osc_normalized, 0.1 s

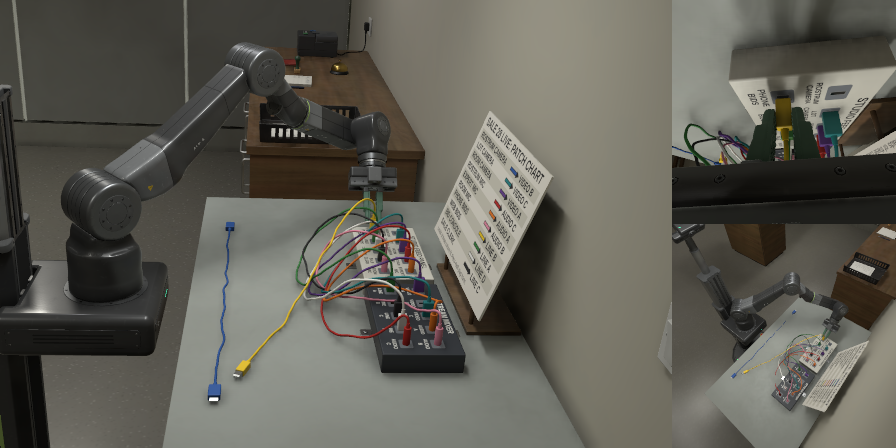R 633 251 933, 0 -62 -78, 100 0 0, 15. Base. Camera 369 -1478 1664, 9 91 -39, 100 -8 6

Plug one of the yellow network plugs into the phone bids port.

[0.000, 0.000, -0.009, -0.004, -0.006, -0.001, 1.00, 0.000, 0.000, 0.000]
